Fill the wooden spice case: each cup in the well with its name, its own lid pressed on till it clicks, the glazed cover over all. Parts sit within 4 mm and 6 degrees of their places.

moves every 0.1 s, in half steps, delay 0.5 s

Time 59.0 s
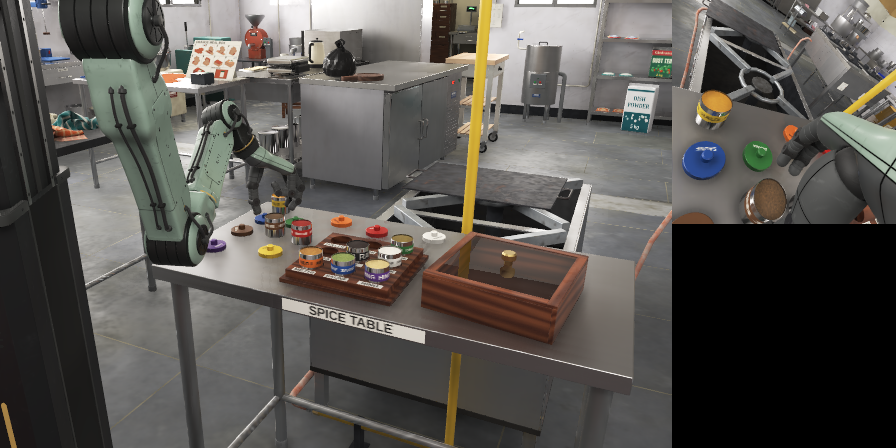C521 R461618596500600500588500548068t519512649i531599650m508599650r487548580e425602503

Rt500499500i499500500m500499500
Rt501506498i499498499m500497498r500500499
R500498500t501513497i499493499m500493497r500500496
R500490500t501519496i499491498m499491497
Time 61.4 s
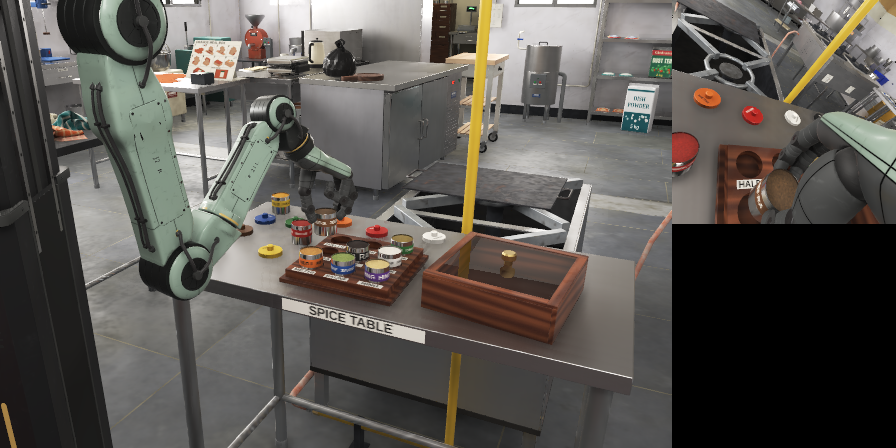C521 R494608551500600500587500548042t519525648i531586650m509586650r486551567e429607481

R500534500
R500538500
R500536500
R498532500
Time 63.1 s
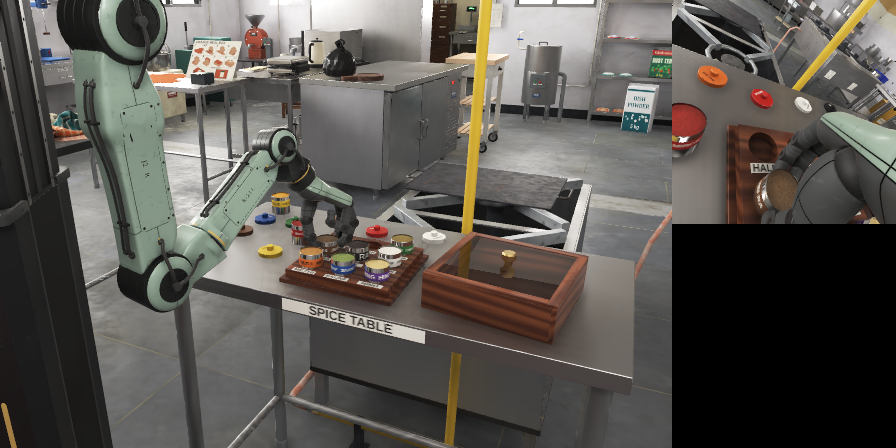C521 R494623551500600500588500548043t519524648i531586650m509586650r486551567e423607473

R465486588t500492501i500509500m500509500r500498506
R459498601t500491500i500510500m500510500r500497508
R459498603i500507500r500498508
R459498601r500500506
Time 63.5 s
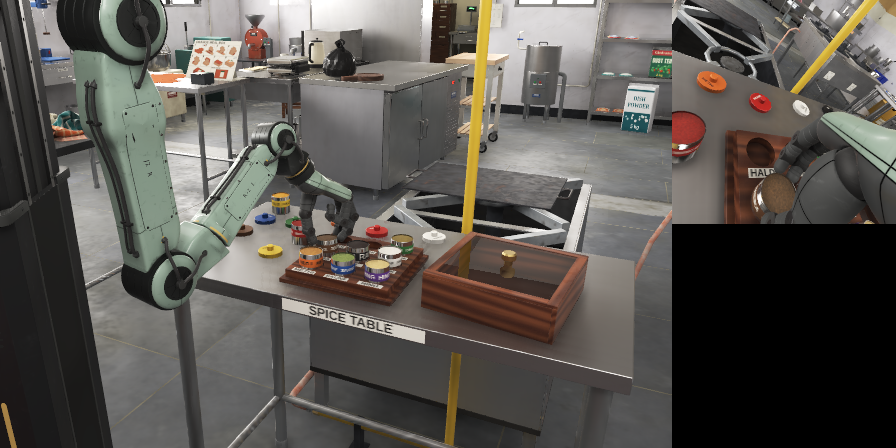C521 R494618553500600500588500548046t519523648i531588650m509588650r486551567e425607475

R460498599r500500504
R460498599
R459498601
R457498601502500500500r500500501
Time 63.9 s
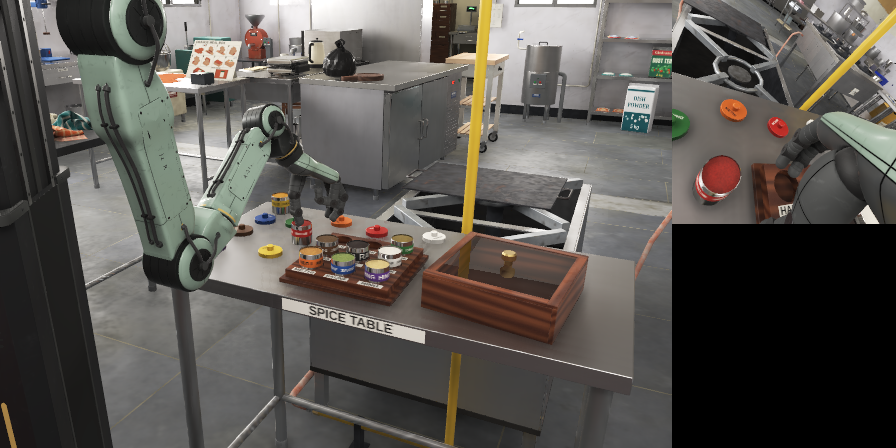C521 R486615572500600499588500548064t519514649i531597650m509597650r487548574e430606487

R457498601
R459498601
R459498601
R460500599
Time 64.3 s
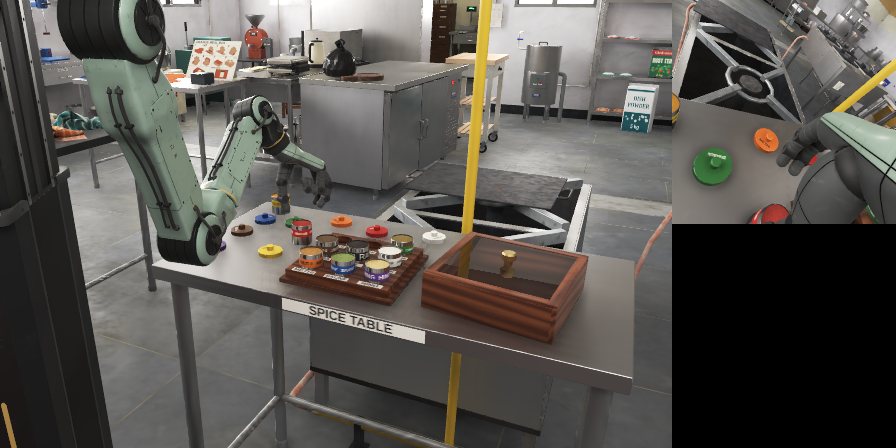C521 R478615594500600499588500548068t519512648i531599650m509599650r487548579e431601503

R463506596
R470514575
R480518549
R492514523
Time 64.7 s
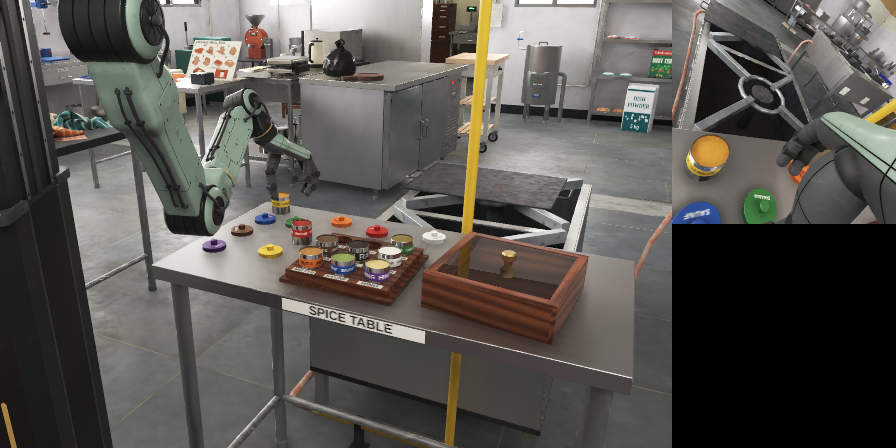C521 R469614617500600499588500548068t519512648i531599650m509599650r487548580e430594520

hold
hold
hold
hold
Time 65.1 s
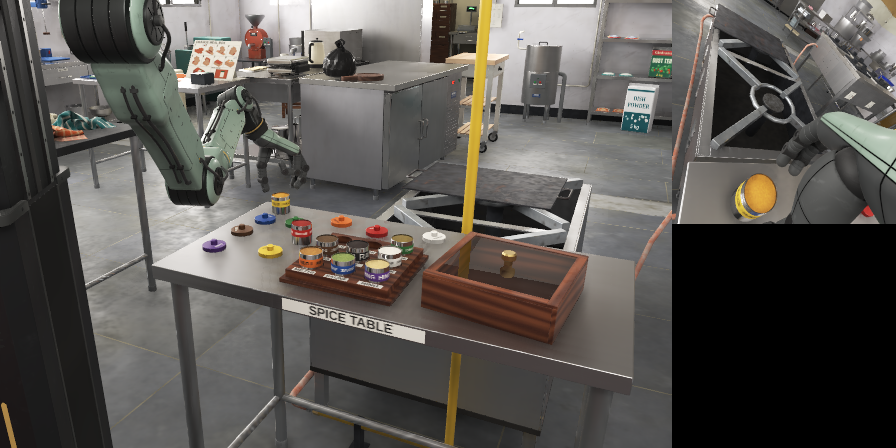C521 R461617636500600499588500548068t519512648i531599650m509599650r487548580e428584535

R500500500
R500512500t500504500i500496500m500496500
R500534500t500508500i500493500m500493500
R500542498t500511500i500490500m500490500
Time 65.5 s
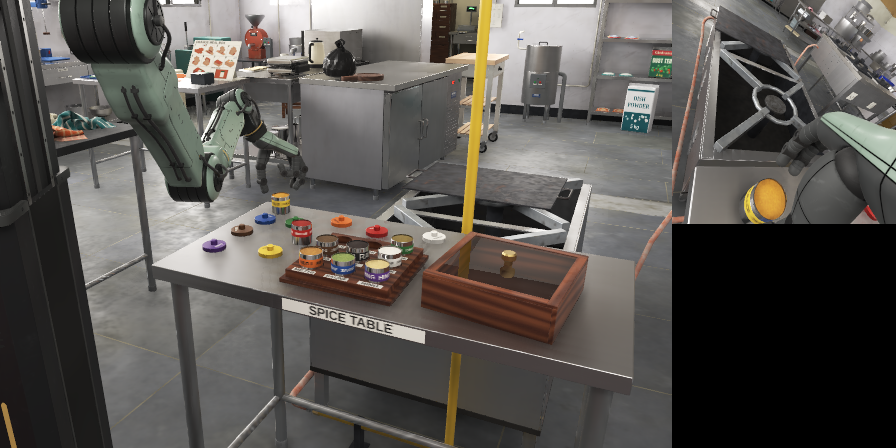C521 R461618638500600500588500548068t519512648i531599650m509599650r487548580e428582537

R500534498t500511500i500489500m500489500
R500518500t500510500i500489500m500489500
R500508500t500508500i500495500m500495500
Rt501502500i499499500m500499499
Rt501510498i499496499m499496498r500500497
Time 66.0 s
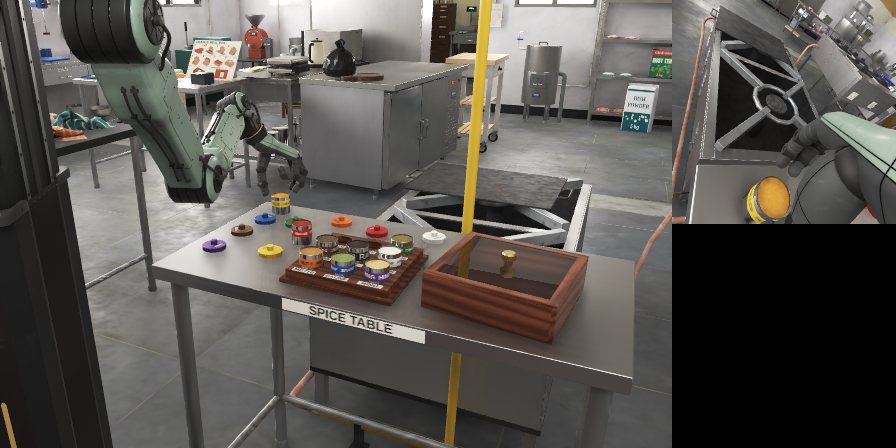C521 R461621638500600500588500548061t519516648i531596650m509596650r487548580e428583536

R500502500t502517497i499492498m499492497r500500496
R500498500t502518496
R503480495t502520496i499489498m500489497r500500496
R507452489
